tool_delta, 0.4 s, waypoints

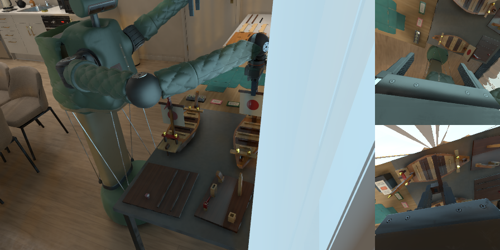R 253 568 1011, 0 100 0, -40 0 -92, 27. L 14 285 1347, 0 100 0, -27 0 -96, 110. Camera 907, -5 58 81, 100 8 0

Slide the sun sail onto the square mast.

R485341501500500497473 L500500500
